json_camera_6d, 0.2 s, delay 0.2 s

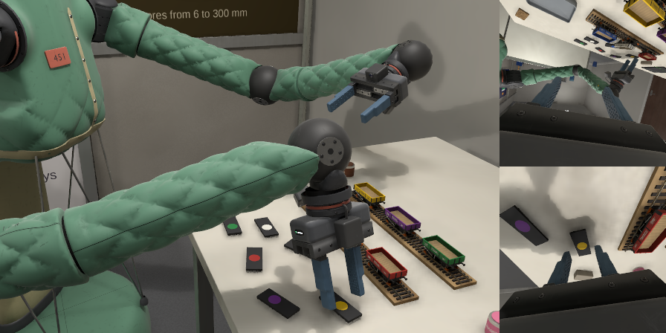R 133 180 676, 18 98 12, 84 -22 51, 45. L 201 -113 958, -73 57 -38, 62 33 -71, 78. Camera 471, 1 -91 -41
{"right": {"position": [0.133, 0.180, 0.676], "rotation": [-0.519, -0.009, 0.855, 0.836, -0.216, 0.505], "gripper": 0.045}, "left": {"position": [0.201, -0.113, 0.958], "rotation": [0.279, 0.757, 0.591, 0.621, 0.327, -0.712], "gripper": 0.078}}

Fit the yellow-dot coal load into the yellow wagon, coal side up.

{"right": {"position": [0.135, 0.197, 0.679], "rotation": [-0.520, -0.006, 0.854, 0.835, -0.215, 0.506], "gripper": 0.045}, "left": {"position": [0.201, -0.113, 0.958], "rotation": [0.279, 0.757, 0.591, 0.621, 0.327, -0.712], "gripper": 0.078}}
